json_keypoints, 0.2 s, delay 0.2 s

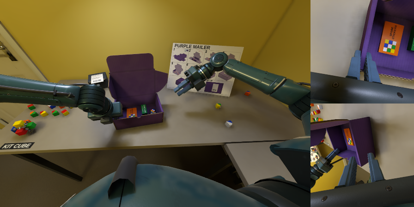R 489 -219 133, 5 75 -66, 1 -66 -75, 24. L 443 101 70, 42 -1 -91, -2 -100 0, 9. Base. Head -13 43. Camera 109 -18 444, 71 -16 -69, -22 -98 0
{"right": {"points": [482.7, -309.3, 211.8, 489.0, -204.7, 149.4, 489.3, -233.7, 116.3]}, "left": {"points": [392.9, 102.4, 179.2, 442.9, 86.8, 70.3, 443.6, 115.6, 70.3]}, "base": [0.0, 0.0, 0.000], "head": [-0.220, 0.759]}

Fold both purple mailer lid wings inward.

{"right": {"points": [499.3, -322.9, 203.2, 500.5, -212.6, 151.2, 500.8, -238.2, 115.4]}, "left": {"points": [393.2, 102.5, 174.5, 443.2, 91.5, 65.5, 443.6, 111.5, 65.5]}, "base": [0.0, -0.1, 0.000]}
